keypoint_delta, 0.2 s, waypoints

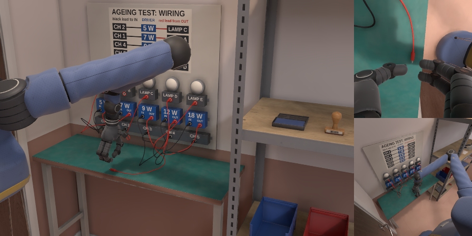R -311 751 1634, -8 100 4, -47 0 -88, 23, tips 0 -23 158, 15 22 160, -15 22 160. Base. Camera 817, 0 32 95, 100 0 0

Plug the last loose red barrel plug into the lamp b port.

R511532494500500494504501506t500504498i500496499m500496499 B500500500
